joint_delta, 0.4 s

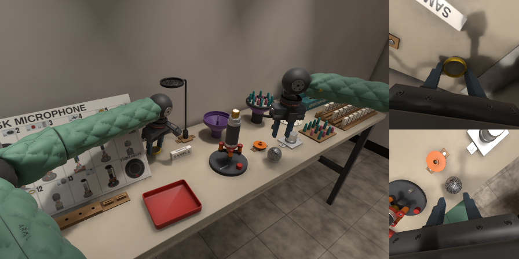R joints 100 58 -90 117 -82 95 -106, 676 -276 125, 0 0 -100, -25 -97 0, 38. L joints 93 39 -94 98 80 -88 -86, 851 176 24, 17 12 -98, -58 81 0, 48. Torso joints 464. Camera 104 273 587, 80 -28 -54, -31 -95 4

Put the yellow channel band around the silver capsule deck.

R501500501500501501500500 L535512511553531467534490 T498
